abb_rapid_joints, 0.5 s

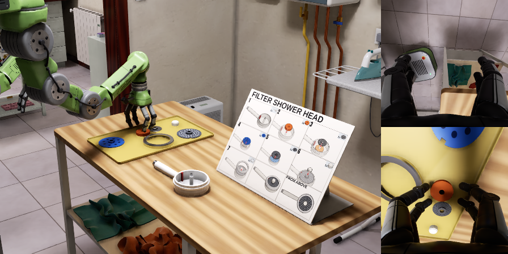R joints -2 19 25 67 123 144 38, 576 -179 41, -1 0 -100, 6 100 0, 56, tips 18 -36 147, 18 36 146, -18 36 146, -18 -36 146. L joints 14 -18 63 69 117 151 -93, 455 294 61, 0 0 -100, 97 -26 0, 126, tips 18 74 147, 18 -74 147, -18 -74 147, -18 74 147. Torso joints 709. Base. Camera -836 -1456 806, 75 55 -38, 59 -81 0
T_ROB_R: MoveAbsJ [-2.2,18.9,25.1,66.6,123.2,143.9,38.5], vmax, fine, tool0;
T_ROB_R: g_MoveTo 56.2;
T_ROB_R: Set_thumb [18.4,-36.3,146.5];
T_ROB_R: Set_index [18.4,35.9,146.1];
T_ROB_R: Set_middle [-18.4,35.9,146.1];
T_ROB_R: Set_ring [-18.4,-35.6,146.4];
T_ROB_L: MoveAbsJ [14.5,-18.3,63.1,69.4,117.1,151.4,-92.6], vmax, fine, tool0;
T_ROB_L: g_MoveTo 126.1;
T_ROB_L: Set_thumb [18.4,74.0,146.6];
T_ROB_L: Set_index [18.4,-74.1,146.5];
T_ROB_L: Set_middle [-18.4,-74.1,146.5];
T_ROB_L: Set_ring [-18.4,74.1,146.5];
Set_torso [709.0];
Set_base [0.0,0.0,0.0];

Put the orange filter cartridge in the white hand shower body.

T_ROB_R: MoveAbsJ [-1.5,21.4,18.5,67.7,127.9,137.3,55.1], vmax, fine, tool0;
T_ROB_R: g_MoveTo 57.4;
T_ROB_R: Set_thumb [18.4,-36.7,146.6];
T_ROB_R: Set_index [18.4,36.9,146.2];
T_ROB_R: Set_middle [-18.4,36.9,146.2];
T_ROB_R: Set_ring [-18.4,-36.9,146.3];
Set_base [-0.1,0.0,0.0];
